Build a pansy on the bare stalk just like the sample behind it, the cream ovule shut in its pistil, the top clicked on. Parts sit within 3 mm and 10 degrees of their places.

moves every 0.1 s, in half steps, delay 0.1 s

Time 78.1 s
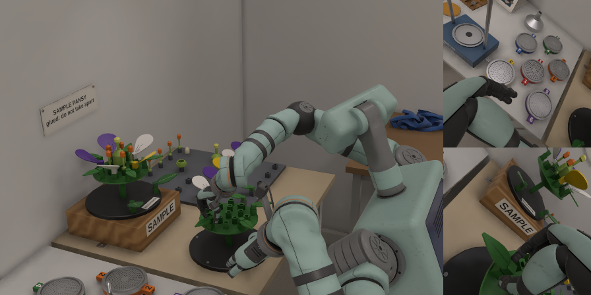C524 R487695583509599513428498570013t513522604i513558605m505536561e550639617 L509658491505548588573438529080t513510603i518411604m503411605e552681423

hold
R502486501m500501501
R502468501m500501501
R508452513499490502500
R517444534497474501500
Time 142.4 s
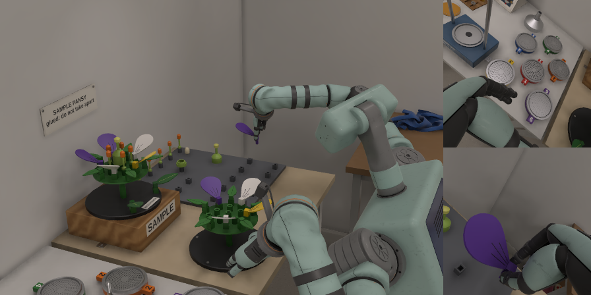C524 R525684693481598507529498596003t513527605i514548606m506537558e602645669 L509658491505548588573438529080t513510603i518411604m503411605e552681423

R503472386497486501500
R497476386497486501500
R488480385497486501500e474446467
R484484386499486502500e470422449
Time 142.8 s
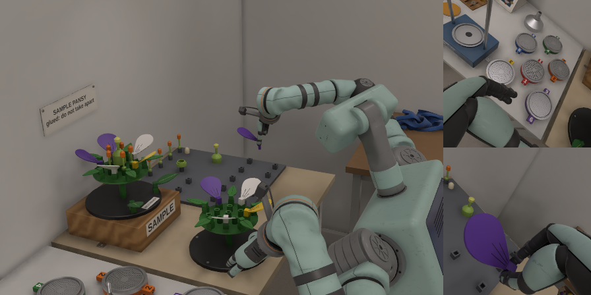C524 R524679668479598505518499598003t513527605i514548606m506537558e600636664 L509658491505548588573438529080t513510603i518411604m503411605e552681423

R479484386499484502500e466418436
R474486389497484501500e459428432
R469488393497486501500e451444429
R463490397499486502500e447458430
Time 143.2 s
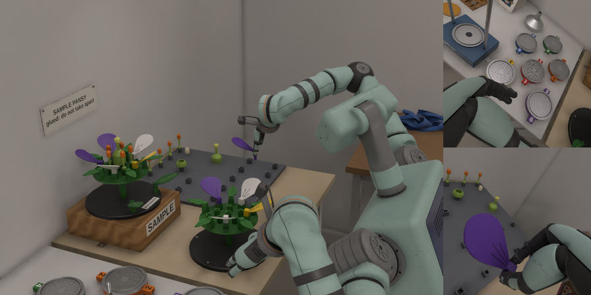C524 R518676639477597502506499600003t513527605i514548606m506537558e591620649 L509658490505548588573438529080t513510603i518411604m503411605e552681423

R456494399499484502500e442474432
R451496399499484504500
R446498402499486504500
R440502406497486503500
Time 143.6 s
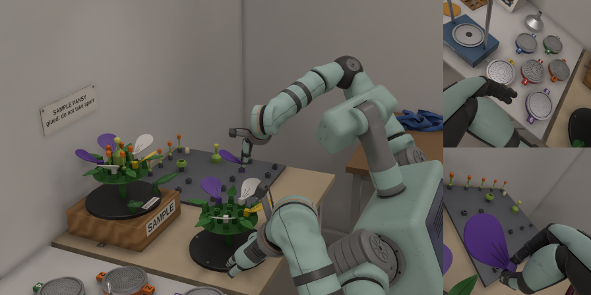C524 R508676619476597500496499600003t513527605i514548606m506537558e578615633 L509658491505548588573438529080t513510603i518411604m503411605e552681423

R435506409499484504500
R434510412499484504500
R437522422499486504500
R445532435499490504500
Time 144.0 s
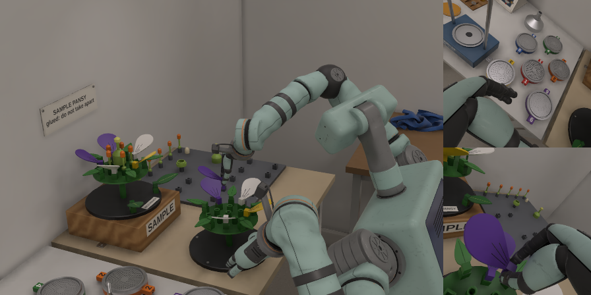C524 R493678599475597497485499599003t513527605i514548606m506537558e564619619 L509658490505548588573438529080t513510603i518411604m503411605e552681423

R466540464497494501500
R491542490
R503526503
hold
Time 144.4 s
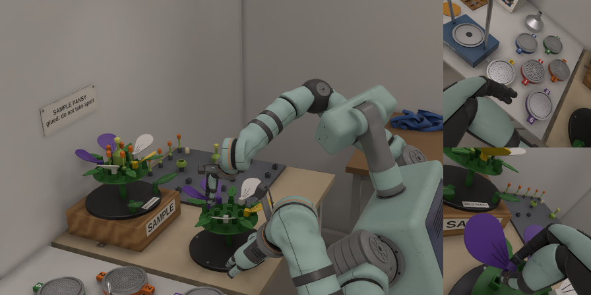C524 R487687592475597496482499598003t513527605i514548606m506537558e559624615 L509658491505548588573438529080t513510603i518411604m503411605e552681423

hold
hold
R502498501
R502498501
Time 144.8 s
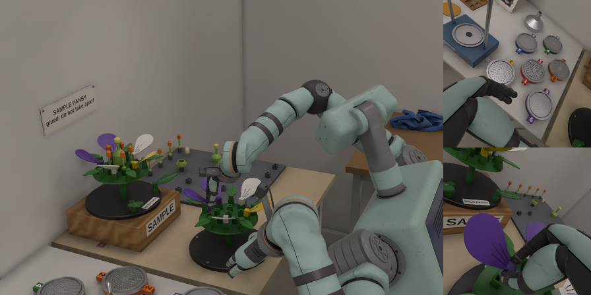C524 R487688592474597496481500598003t513527605i514548606m506537558e559624616 L509658490505548588573438529080t513510603i518411604m503411605e552681423

R501498503499502502500
R502500505495504502500
R502504507495506502500
R502510505497504503500
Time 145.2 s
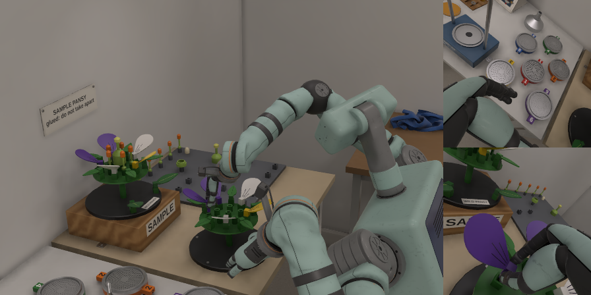C524 R486689593473596494484502599003t513527605i514548606m506537558e559625616 L509658491505548588573438529080t513510603i518411604m503411605e552681423

R504514501
R504516501
R502516501
R502514501
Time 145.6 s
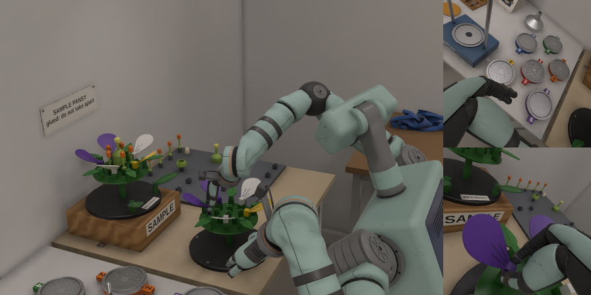C524 R486693593472596494485502599003t513527605i514548606m506537558e558626617 L509658491505548588573438529080t513510603i518411604m503411605e552681423

R504510501
R504504501
hold
hold
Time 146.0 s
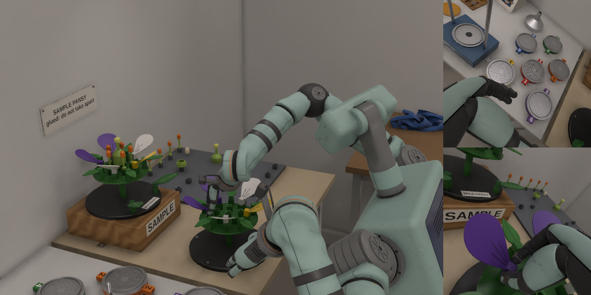C524 R486694593472596494485502599003t513527604i513548606m506537558e557627617 L509658491505548588573438529080t513510603i518411604m503411605e552681423

Rt501503499i500498499
Rt500499500i500499500
Ri500501500
Rt500498500i500502500
Rt500498500i500502500
Rt500497500i500503500
Rt500493500i499509499m500500502
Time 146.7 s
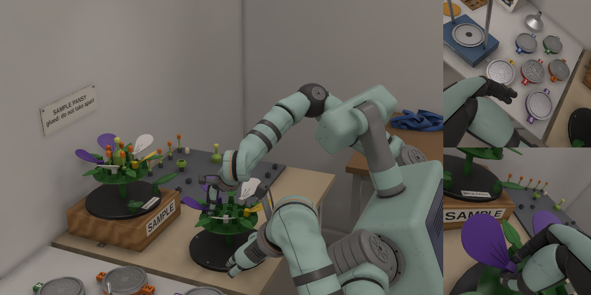C524 R486694593472596494485502599006t513525605i513550606m506537558e557627617 L509658491505548588573438529080t513510603i518411604m503411605e552681423

Rt500496500i499508499m500499503
Rt500499500
Ri500502500m500500502
hold
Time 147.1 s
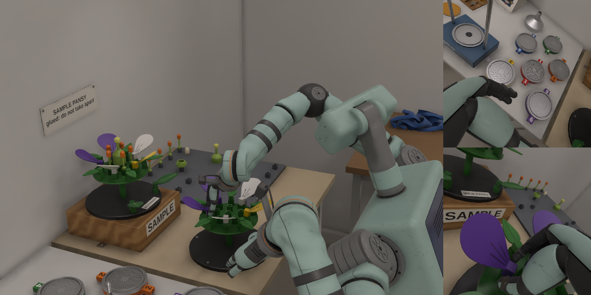C524 R486694593472596494485502599013t513521605i513558605m506536561e557627617 L509658491505548588573438529080t513510603i518411604m503411605e552681423

Rm500501501
R502488501m500500501
R502472501
R504448501
R504426501
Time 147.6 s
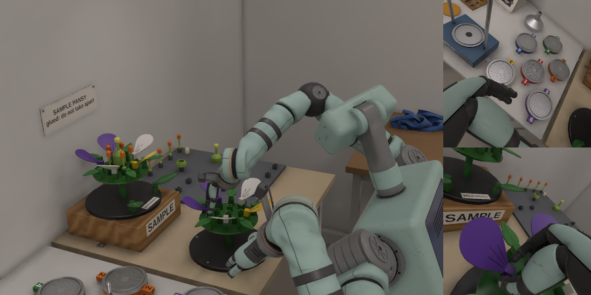C524 R486691593472596494485502599013t513521605i513558605m506536562e559625617 L509658491505548588573438529080t513510603i518411604m503411605e552681423

R510412497
R523404489
R541414481
R560438471
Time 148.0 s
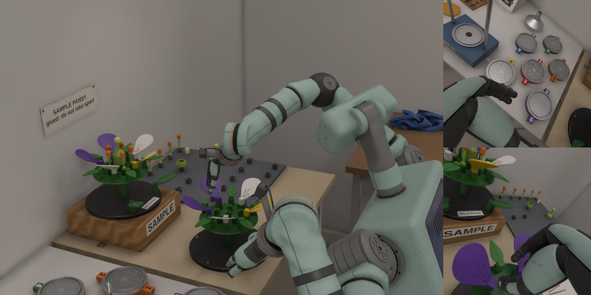C524 R490671591472596493485502599013t513521605i513558605m506536562e567616615 L509658491505548588573438529080t513510603i518411604m503411605e552681423

R562460469
R551480476
R533492486
R515496495
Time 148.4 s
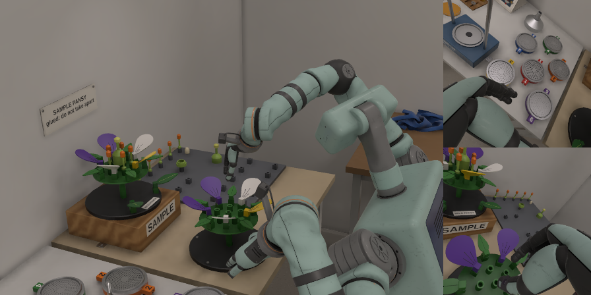C524 R501664585471596494484502599013t513521605i513558605m506536562e574609613 L509658490505548588573438529080t513510603i518411604m503411605e552681423

hold
hold
hold
R504498501 B502497503
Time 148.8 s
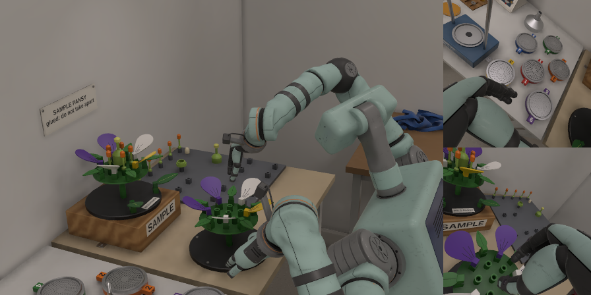C524 R502664585472596494485502599013t513521605i513558605m506536562e574609613 L509658491505548588573438529080t513510603i518411604m503411605e552681423

B508490510
B517479519
B526469528
B532462535
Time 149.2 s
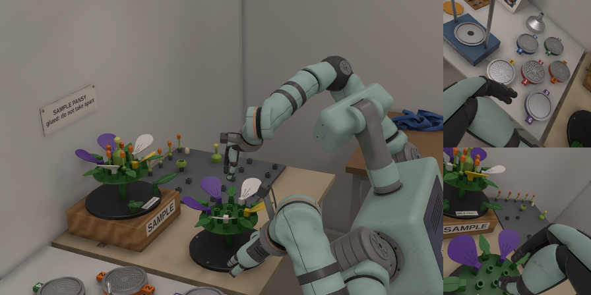C524 R497664588472596492479502598013t513521605i513558605m506536562e567609621 L509658494500547588571438533080t513510603i518411604m503411605e555681430

B536458540
B538456541
B536457540
B532462536
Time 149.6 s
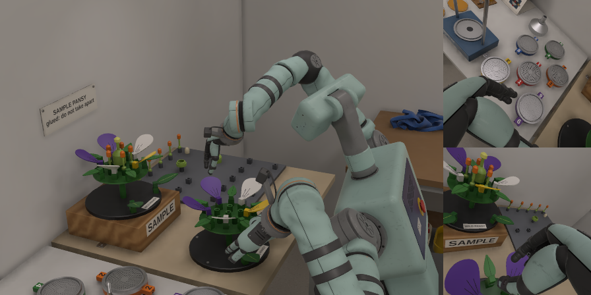C524 R484665598474596489467502594013t513521605i513558605m506536562e550609637 L508658506489548587567438542080t513510603i518411604m503411605e563681447

R505494498500500500500 B526469529
B519478520
B510489510
hold
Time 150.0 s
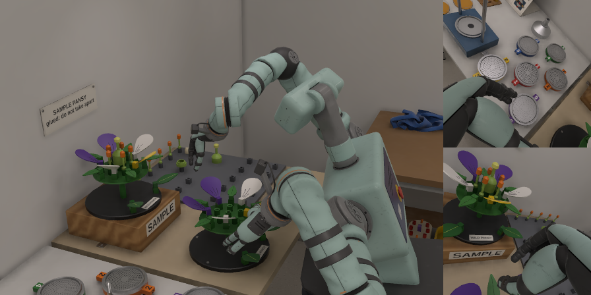C524 R477665602475596486461503592013t513521605i513558605m506536562e540609645 L506658512483548586564438547080t513510603i518411604m503411605e565681456

hold
hold
hold
hold
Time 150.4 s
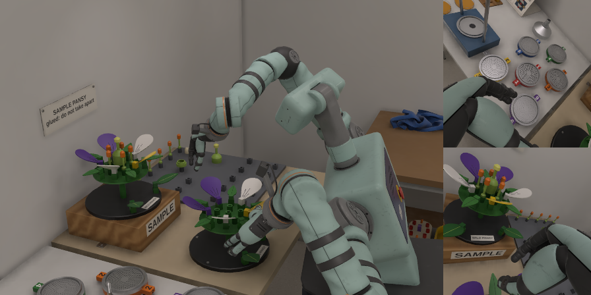C524 R477664600475596487461502592013t513521605i513558605m506536562e540609645 L507658510483547586564438546080t513510603i518411604m503411605e565681456

hold
hold
hold
hold
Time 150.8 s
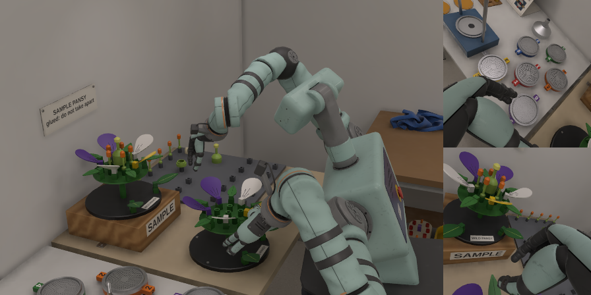C524 R477664601475596487461502592013t513521605i513558605m506536562e540609645 L507658511483548586564438546080t513510603i518411604m503411605e565681456

R502496505t500499500
R500486519500494500500t500494500i500506500
R496476539501486498500t500488500i500511500
R493474568502474494500t500490500
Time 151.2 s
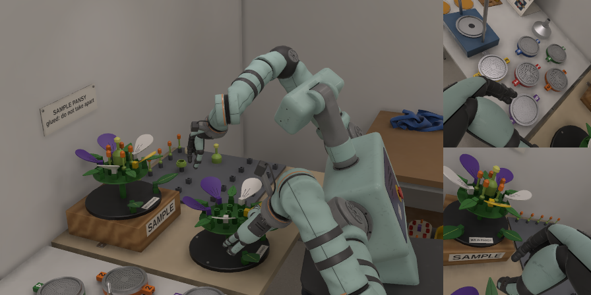C524 R476662605476596486456502590021t513516605i513563605m506536562e541609650 L507658511483548586564438546080t513510603i518411604m503411605e565681456

R486480593504464495500
R482488608506458496500
R483492613506456494500
R483498611506456494500
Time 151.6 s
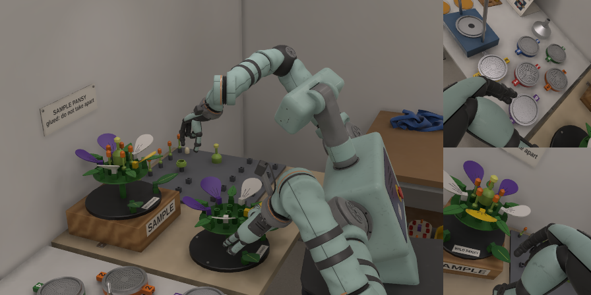C524 R473659627485598483431502572030t513510605i513569605m506536562e543617676 L507658511483548586564438546080t513510603i518411604m503411605e565681456

R483502611508456496500
R485508612508458496500
R485512612508456496500
R483516611508456496500
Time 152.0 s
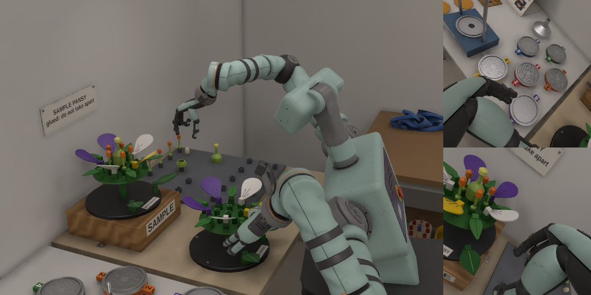C524 R469661652494599485411501545030t513510605i513569605m506536562e549631696 L507658511483548586564438546080t513510603i518411604m503411605e565681456

R483520611510456497500
R485526607509458499500
R485530605509458499500
R484536603508458501500
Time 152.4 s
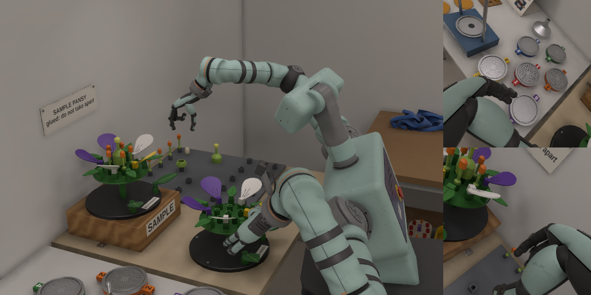C524 R464669679500600491401501510030t513510605i513569605m506536562e555643706 L507658511483548586564438546080t513510603i518411604m503411605e565681456

R485544601508460501500
R487552595510460502500
R488560591509462503500
R490572581508468503500
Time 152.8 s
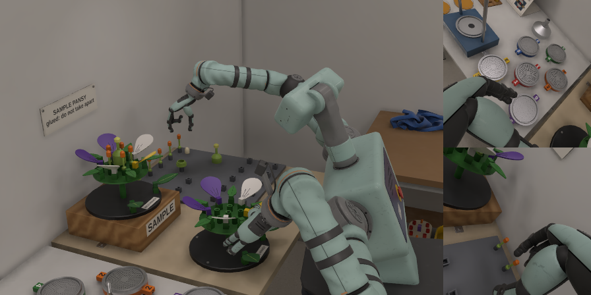C524 R461680698501600496401500484030t513510605i513569605m506536562e555652709 L507658511483548586564438546080t513510603i518411604m503411605e565681456

R492580569506472502500
R494588553506478502500e482538502
R495590537506484502500
R499572521504490501500
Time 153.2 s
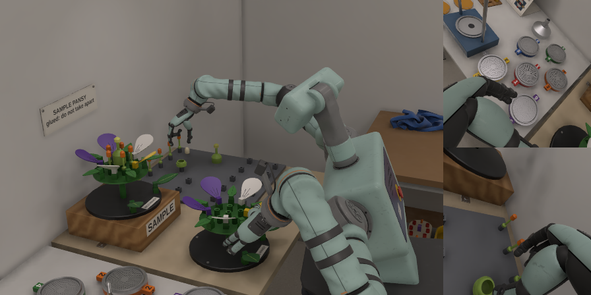C524 R459702712500600500406500467030t513510605i513569605m506536562e553660711 L507658511483548586564438546080t513510603i518411604m503411605e565681456

R502550507
R502524501
hold
hold
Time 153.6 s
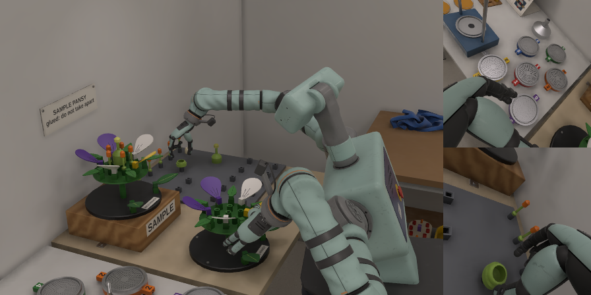C524 R459707712500600500406500466030t513510605i513569605m506536562e553664711 L507658511483548586564438546080t513510603i518411604m503411605e565681456

R503496499
R503500499
R503518499
R503534499
R503536499
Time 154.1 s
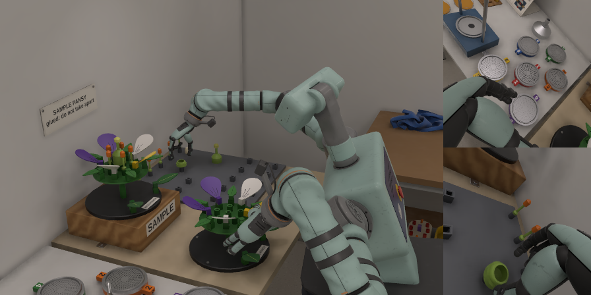C524 R459710712500600500406500466030t513510605i513569605m506536562e553665711 L507658511483548586564438546080t513510603i518411604m503411605e565681456

R503530499
R503514499
R503502499
hold
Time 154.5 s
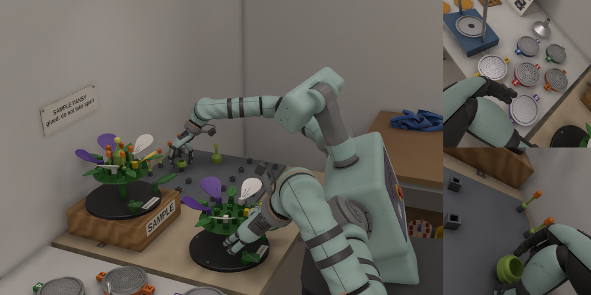C524 R459716712500600500406500466030t513510605i513569605m506536562e553667712 L507658511483548586564438546080t513510603i518411604m503411605e565681456

hold
Rt500506500i500495500
hold
Ri500495500
Rt500505500i500495500
Rt500504500i500495500
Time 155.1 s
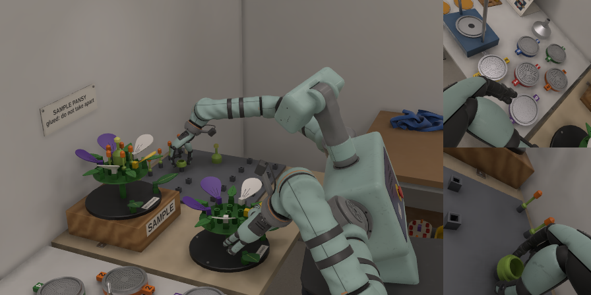C524 R459716712500600500406500466020t513516605i513562606m506536562e553667711 L507658511483548586564438546080t513510603i518411604m503411605e565681456

Rt500504500i500495500
Rt500502499i500497499
Rt500504499i500496499m500500498
R502490501t500506499i500495499
R502476501m500500497
